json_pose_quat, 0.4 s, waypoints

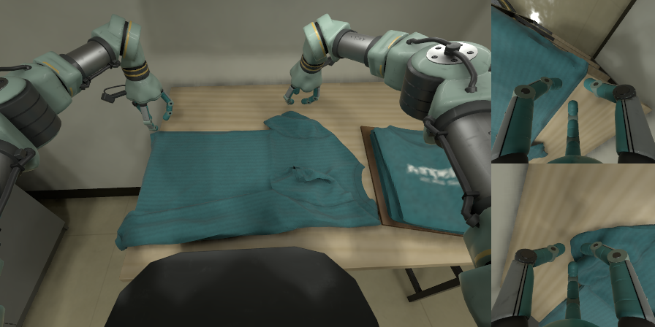R 747 -206 86, 37 0 -93, -93 0 -37, 29, tips 0 -23 146, 20 11 146, -20 11 147. L 671 236 76, 4 0 -100, 50 87 2, 40, tips 0 28 147, 24 -14 147, -24 -14 146. Base. Head -3 50. Camera 105 -4 537, 64 -3 -77, -5 -100 0
{"right": {"position": [0.747, -0.206, 0.086], "rotation": [0.134, -0.694, 0.695, -0.135], "gripper": 0.029, "thumb": [0.000, -0.023, 0.146], "index": [0.020, 0.011, 0.146], "middle": [-0.020, 0.011, 0.147]}, "left": {"position": [0.671, 0.236, 0.076], "rotation": [0.019, 0.259, 0.966, 0.004], "gripper": 0.040, "thumb": [0.000, 0.028, 0.147], "index": [0.024, -0.014, 0.147], "middle": [-0.024, -0.014, 0.146]}, "base": [0.000, 0.000, 0.000], "head": [-0.052, 0.873]}

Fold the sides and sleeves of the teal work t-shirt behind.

{"right": {"position": [0.757, -0.204, 0.076], "rotation": [0.140, -0.693, 0.693, -0.141], "gripper": 0.045, "thumb": [0.000, -0.031, 0.146], "index": [0.027, 0.015, 0.146], "middle": [-0.027, 0.015, 0.147]}, "left": {"position": [0.677, 0.236, 0.065], "gripper": 0.046, "thumb": [0.000, 0.031, 0.147], "index": [0.027, -0.015, 0.147], "middle": [-0.027, -0.015, 0.146]}, "head": [-0.050, 0.873]}
